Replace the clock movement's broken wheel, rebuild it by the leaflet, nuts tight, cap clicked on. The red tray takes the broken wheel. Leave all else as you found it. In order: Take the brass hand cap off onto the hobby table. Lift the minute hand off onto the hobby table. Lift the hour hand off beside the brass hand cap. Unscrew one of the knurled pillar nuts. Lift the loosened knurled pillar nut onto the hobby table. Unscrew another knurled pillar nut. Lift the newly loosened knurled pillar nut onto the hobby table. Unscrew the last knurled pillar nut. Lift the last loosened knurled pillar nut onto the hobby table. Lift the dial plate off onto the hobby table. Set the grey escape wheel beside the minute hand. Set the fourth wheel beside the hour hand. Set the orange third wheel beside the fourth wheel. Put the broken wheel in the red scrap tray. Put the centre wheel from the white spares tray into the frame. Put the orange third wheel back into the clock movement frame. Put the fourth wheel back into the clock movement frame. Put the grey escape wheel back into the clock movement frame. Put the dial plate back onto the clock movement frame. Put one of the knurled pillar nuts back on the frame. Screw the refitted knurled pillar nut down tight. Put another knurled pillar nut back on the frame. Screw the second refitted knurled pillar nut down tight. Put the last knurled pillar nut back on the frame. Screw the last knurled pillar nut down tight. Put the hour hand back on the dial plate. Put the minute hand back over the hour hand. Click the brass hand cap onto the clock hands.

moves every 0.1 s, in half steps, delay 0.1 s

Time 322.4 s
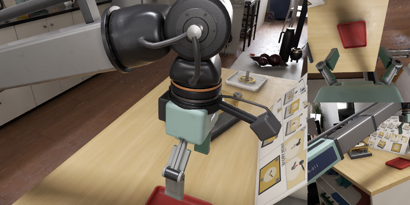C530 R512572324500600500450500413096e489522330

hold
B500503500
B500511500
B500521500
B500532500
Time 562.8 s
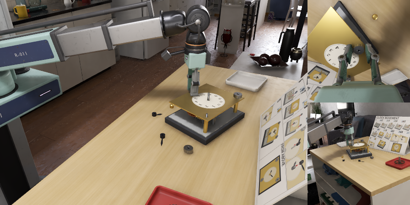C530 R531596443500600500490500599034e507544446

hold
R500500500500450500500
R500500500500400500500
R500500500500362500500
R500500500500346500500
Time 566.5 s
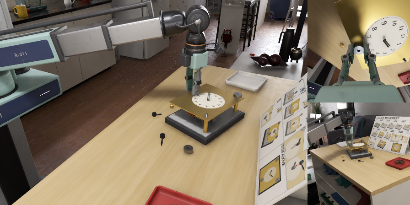C530 R531596443500600500537500407023e507544446

R500502500500664500500
R500502500500664500500
R500502500500664500500
R500502500500662500500
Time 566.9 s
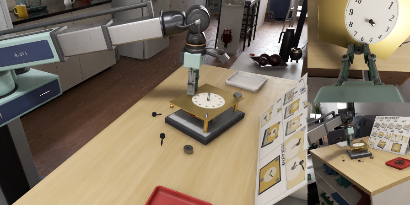C530 R531597443500600500450500413023e507544446

R500502500500662500500
R501502502500662500500
R501502502500664500500
R501502502500664500500
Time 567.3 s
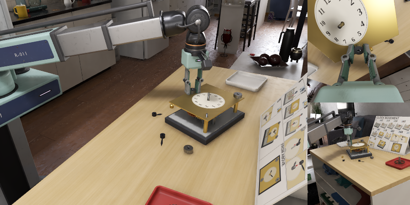C530 R531597443500600500401500485023e507544446

R501502502500662500500
R501502502500662500500
R501502502500662500500
R501500502500654500511
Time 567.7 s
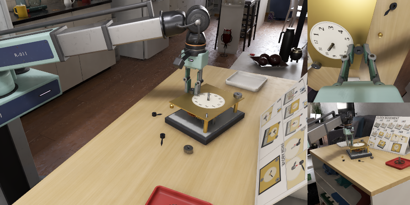C530 R531597443500600500419500559023e507544446

R501500502500614500500
hold
R500500500500528500500
hold
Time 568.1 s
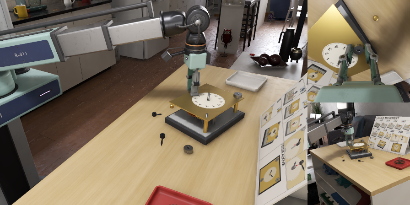C530 R531597443500600500486500599034e507544446

hold
hold
hold
R500500500500452500500
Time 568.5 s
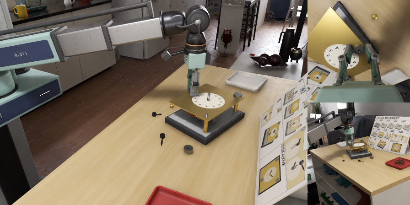C530 R531597443500600500490500600034e507544446

R500500500500406500500
R500500500500368500500
R500500500500354500500
R500500500500350500500
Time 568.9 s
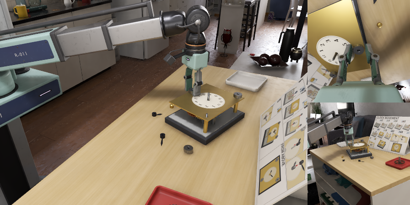C530 R531597443500600500445500583034e507544446

R500500500500348500500
R500500500500346500500
R500500500500346500500
R500500500500346500500
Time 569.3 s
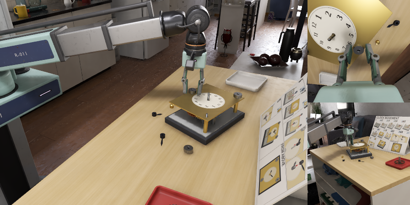C530 R531597443500600500403500525034e507544446

R500500500500348500500
R500500500500348500500
R500500500500346500500
R500500500500346500500
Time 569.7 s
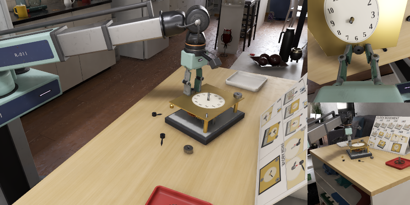C530 R531597443500600500424500435034e507544446

R500500500500346500500
R500500500500348500500
R501500502500348500500
R501500502500346500500
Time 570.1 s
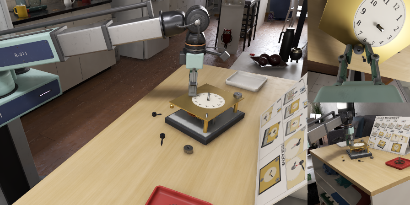C530 R531597443500600500498500400034e506544446

R500500500500346500500
R500500500500346500500
R500500500500348500500
R500500500500348500500
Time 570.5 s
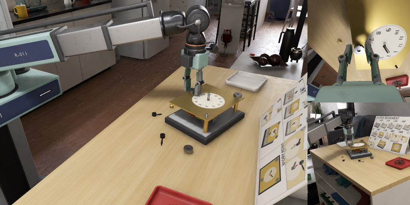C530 R531597443500600500574500432034e507544445

R500500500500346500500
R500500500500346500500
R500500500500346500500
R500500500499346498500
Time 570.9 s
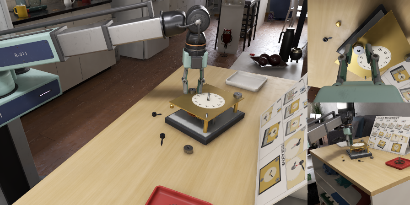C530 R531597443500600500600500500034e507544445

R500500500499354498466
R500500500500394500500
R500500500500440500500
hold
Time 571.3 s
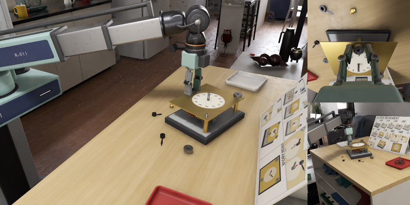C530 R531597443500600500571500571034e507544446

hold
hold
R500502500500508500500
R500502500500550500500
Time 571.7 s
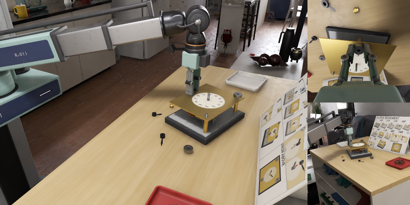C530 R531597443500600500563500578024e507544446

R500502500500598500500
R500502500500636500500
R500502500500652500500
R500502500500658500500
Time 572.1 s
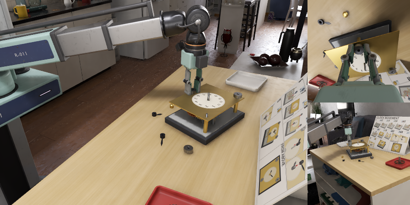C530 R531597443500600500593500536024e507544446

R500502500500662500500
R500502500500662500500
R500502500500664500500
R500500500500662500500
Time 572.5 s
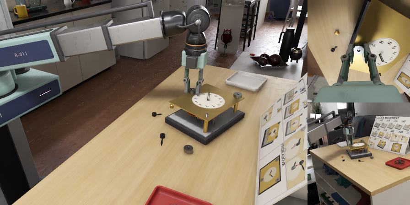C530 R531597443500600500592500461024e507544446

R500500500500662500500
R500500500500662500500
R500500500500664500500
R500502500500664500500
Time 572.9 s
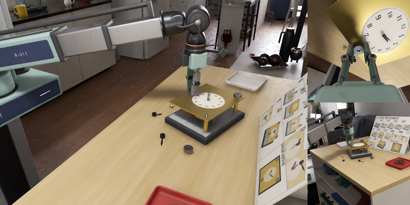C530 R531597443500600500516500401024e507544445

R500502500500664500500
R500500500500662500500
R500500500500662500500
R500500500500662500500
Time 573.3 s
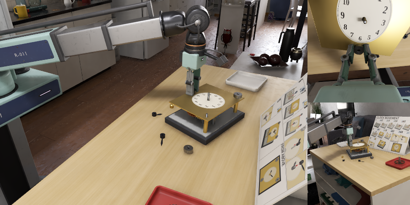C530 R531597443500600500441500419024e507544445

R501500502500664500500
R501500502500664500500
R501500502501656502500
R501500502501614502500
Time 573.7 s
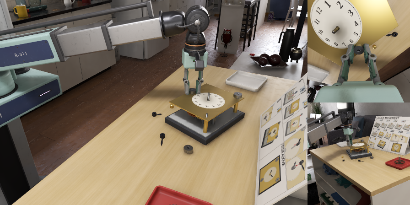C530 R531597443500600500400500507024e506545446

hold
R500500500500530500500
hold
hold
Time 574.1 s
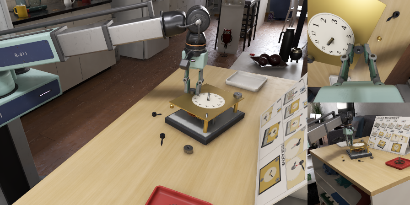C530 R531597443500600500410500543025e507544446

hold
R499500498500540500500
R499500498500570500500
R500500500500568500500
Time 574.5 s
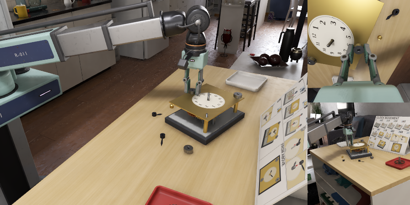C530 R531597443500600500414500552025e507544446

hold
R500500500500518500500
hold
hold
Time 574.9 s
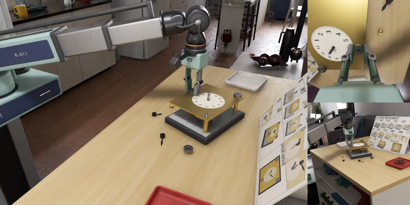C530 R531597443500600500430500571023e507545446

hold
R500500500500500500519
hold
hold
hold
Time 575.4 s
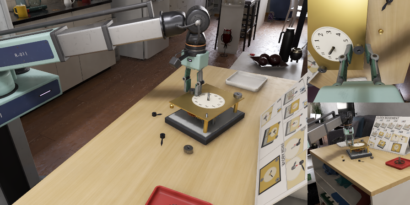C530 R531597443500600500430500571042e507545446

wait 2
R500484500
R500470500
R499454498500498500500
R498450492500492500500
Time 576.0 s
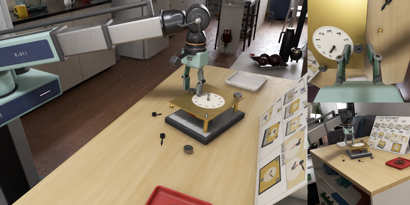C530 R531595443500600500430500571042e507543446

R495456473500470500500
R491470450500444500500
R488484423500414500500
R485494401500392500500
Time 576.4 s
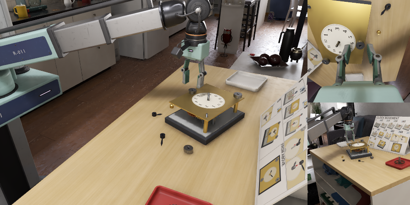C530 R530588439500600500421500561042e506537443

R480500388500378500500
R480506383500372500500
R479510382498368501500
R479514382498368501500
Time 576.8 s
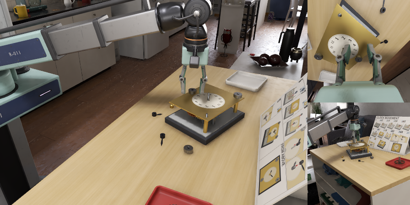C530 R528587423500600501400500503042e504536428

R479516382498368501500
R480518383500370500500
R483528398500378500500
R486540415500386500500
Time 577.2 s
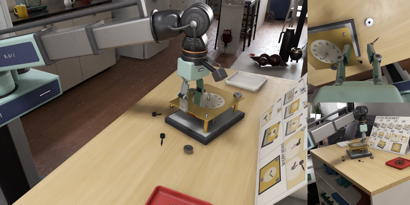C530 R524590404500600500423500436042e501538412

R490560444500390500500
R494574467499394498500
R497574486499408498500
R497564495497428499500
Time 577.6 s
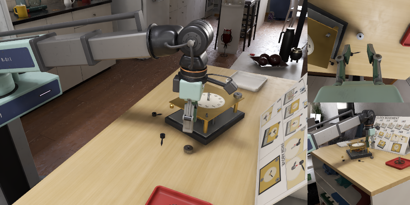C530 R522598393500600501475501403042e500546402

R500540500498454501500
hold
hold
R500502500
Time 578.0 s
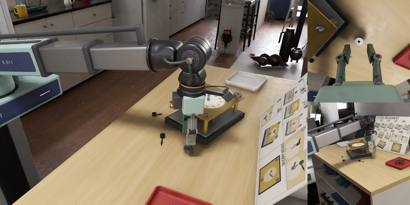C530 R522606392500600500507500400042e499553402

hold
hold
R500514500
R500530500
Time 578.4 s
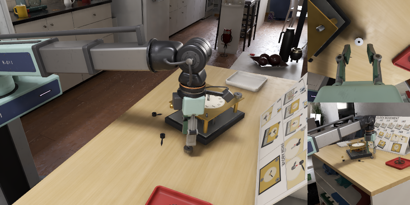C530 R522606392500600500508500400042e500553402

R502546499
R501554497
R499548498
R500536500
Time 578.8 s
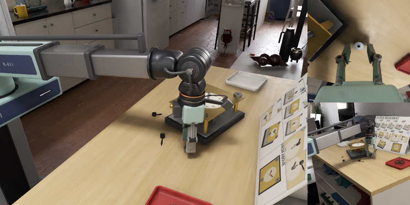C530 R522613392500600500508500400042e500558402

R500522500
hold
hold
R500500500500500500460
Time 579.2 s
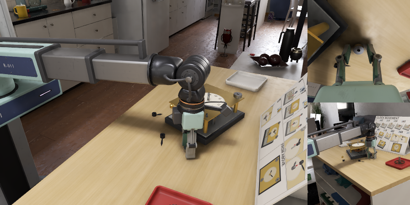C530 R522617392500600500508500400042e500562402

R500500500500500500460
R500500500500500500460
hold
R500500500500500500473
hold
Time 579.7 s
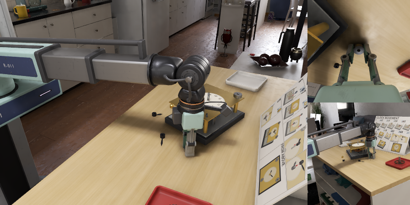C530 R522617392500600500508500400024e500562402

hold
hold
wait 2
R500484500
R500468500500496500500
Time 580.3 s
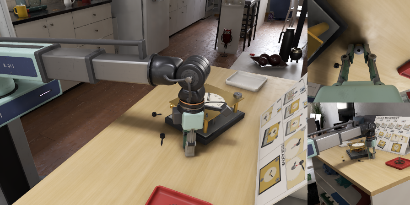C530 R522617392500600500508500400023e500562402

R501448502500480500500
R501436502500458500500
R504432503500428500500
R504432503500402500500
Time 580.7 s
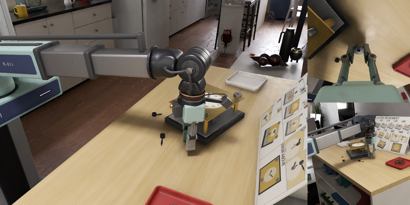C530 R523610392500600500517500401023e500556402

R505436504500384500500
R505436504500376500500
R507440510500372500500
R512446514500370500500
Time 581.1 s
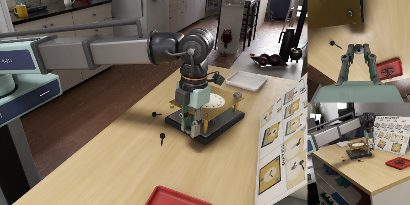C530 R523600393500600500568500427023e500547402

R522454524500370500500
R530466531500372500500
R539476538500372500500
R542486543500372500500
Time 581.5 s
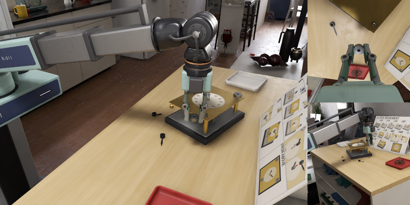C530 R526592396500600500599500490023e503540405

R543492545500372500500
R542498543500374500500
R536504537500386500500
R526508527500404500500
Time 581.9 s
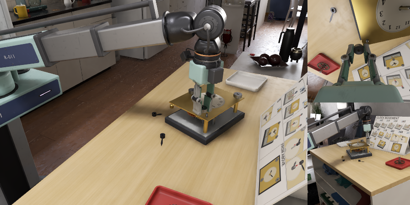C530 R533590403500600500582500557023e510538411

R516508517502436499500
hold
R504502503500486500500
hold
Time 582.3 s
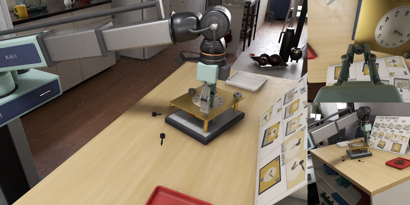C530 R536591406500600500552500586023e513539413

R500500500
hold
hold
R500506500
R500514500
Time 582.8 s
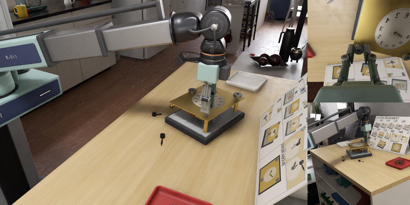C530 R536591406500600500550500587023e513539414

R502520499
R502522499
R500520500
R500518500
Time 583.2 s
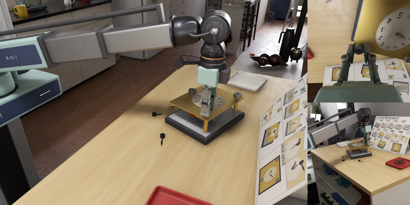C530 R537594406500600500550500587023e513542414

hold
R500506500
hold
hold
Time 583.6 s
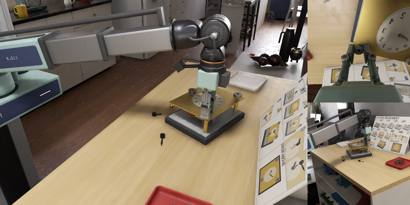C530 R537596406500600500550500587023e513544414

R498500501500550500500
R498500501500600500500
R498500501500640500500
R500500500500654500500
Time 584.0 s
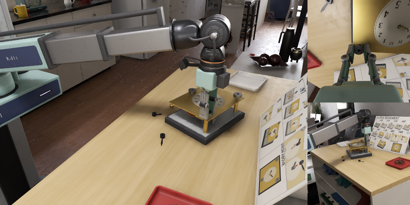C530 R537596406500600500574500567023e513544414

R500500500500660500500
R500500500500662500500
R500500500500662500500
R500500500500662500500
